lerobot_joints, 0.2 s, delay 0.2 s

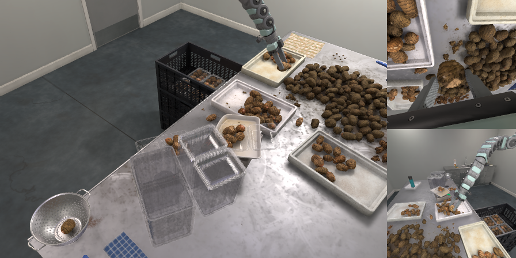R joints -40 30 -29 -11 -43 -5 57, 236 712 230, 11 56 -82, -98 19 0, 59. Torso joints 526. Base. Camera 1754 607 1146, -68 -18 -71, -27 96 2
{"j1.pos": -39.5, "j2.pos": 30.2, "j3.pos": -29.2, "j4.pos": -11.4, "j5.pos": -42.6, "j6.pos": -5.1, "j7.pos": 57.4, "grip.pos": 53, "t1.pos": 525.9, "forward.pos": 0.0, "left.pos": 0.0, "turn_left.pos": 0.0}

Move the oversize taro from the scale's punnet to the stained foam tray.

{"j1.pos": -39.5, "j2.pos": 30.2, "j3.pos": -29.2, "j4.pos": -11.4, "j5.pos": -42.6, "j6.pos": -5.0, "j7.pos": 57.4, "grip.pos": 19, "t1.pos": 525.9, "forward.pos": -84.0, "left.pos": -26.4, "turn_left.pos": 6.8}
